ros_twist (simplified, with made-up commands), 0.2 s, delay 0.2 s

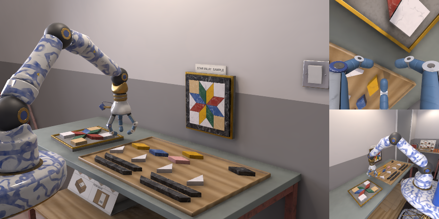R 563 121 53, 0 0 -100, 100 -3 0, 50, tips 0 -33 134, 29 16 134, -29 16 134. Base. Camera -325 -1110 491, 67 71 -22, 73 -69 -2

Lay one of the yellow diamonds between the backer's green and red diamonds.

twist: {linear: {x: 0.030, y: -0.185, z: -0.046}, angular: {x: 0.00, y: -0.03, z: 0.35}}
gripper: {position: 0.050}
thumb: {thumb_x: 0.000, thumb_y: 0.000, thumb_z: 0.000}
index: {index_x: 0.000, index_y: 0.000, index_z: 0.000}
middle: {middle_x: 0.000, middle_y: 0.000, middle_z: 0.000}
cmd_vel: {linear: {x: 0.000, y: 0.000}, angular: {z: 0.00}}
